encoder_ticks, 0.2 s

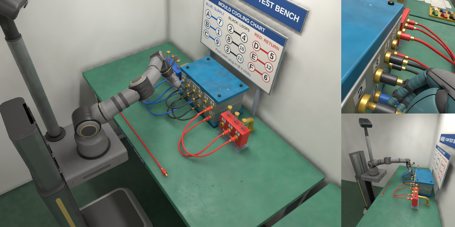R joints 12 71 66 72 82 -90 -11, 612 115 130, 52 9 -85, -16 -97 -20, 10, tips 11 28 104, 20 51 105, 5 50 105. Torso joints 593. Base. Camera -94 -874 1190, 37 59 -72, 84 -54 0
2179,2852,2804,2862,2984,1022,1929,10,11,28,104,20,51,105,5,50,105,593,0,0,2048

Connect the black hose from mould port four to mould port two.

2170,2859,2801,2840,2982,1026,1921,0,14,50,95,18,39,101,5,38,100,593,0,0,2048
